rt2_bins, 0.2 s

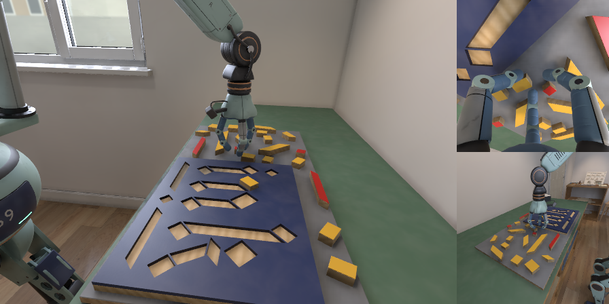R 472 318 52, 1 0 -100, -38 93 0, 35, tips 0 -25 147, 22 13 147, -22 13 147. Base. Camera 559 -284 324, -16 89 -43, 98 19 2

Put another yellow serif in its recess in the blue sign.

0 131 128 128 128 128 126 192 128 128 128 128 128 128 128 128 128 128 128 128
